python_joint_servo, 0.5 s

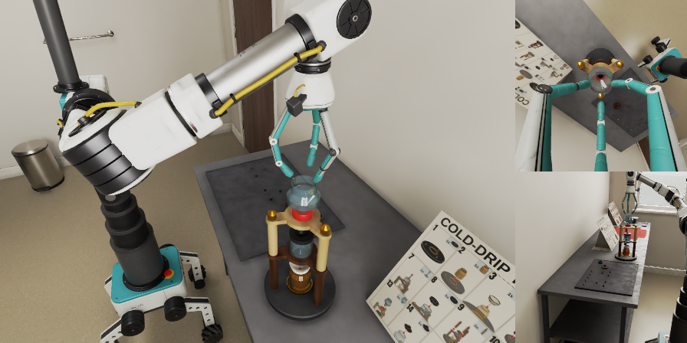R joints 150 71 -122 72 -80 114 73, 473 -534 1146, -1 1 -100, -27 96 1, 48, tips 0 -30 199, 26 15 200, -26 15 199. Torso joints 288. Base. Camera 230 -982 1497, 25 78 -57, 94 -34 -5
arm.servo_j([2.614, 1.233, -2.136, 1.260, -1.395, 1.995, 1.281])
arm.gripper.move(0.048)
arm.move_thumb(0.000, -0.030, 0.199)
arm.move_index(0.026, 0.015, 0.200)
arm.move_middle(-0.026, 0.015, 0.199)
torso.move(0.288)
base.move(0.000, 0.000, 0.000)

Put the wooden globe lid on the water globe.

arm.servo_j([2.525, 1.075, -2.132, 1.353, -1.238, 1.875, 1.519])
arm.gripper.move(0.034)
arm.move_thumb(0.000, -0.026, 0.199)
arm.move_index(0.020, 0.011, 0.199)
arm.move_middle(-0.020, 0.011, 0.199)
